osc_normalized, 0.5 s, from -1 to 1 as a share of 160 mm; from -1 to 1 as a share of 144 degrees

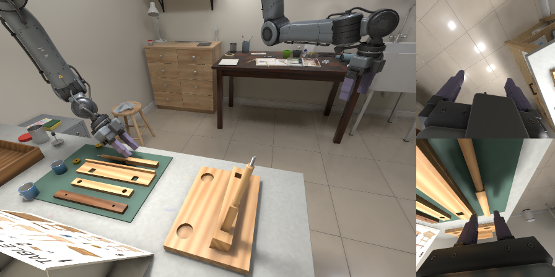R 106 -383 71, 45 46 -77, -71 71 1, 36. L 443 337 239, 0 0 -100, 0 -100 0, 94. Base. Camera 776 -413 513, -73 39 -56, 49 87 -4

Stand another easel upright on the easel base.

[-0.002, 0.003, -0.131, 0.000, -0.003, 0.000, 0.23, 0.000, 0.000, 0.000, 0.000, 0.000, 0.000, -1.00, 0.000, 0.000, 0.000]
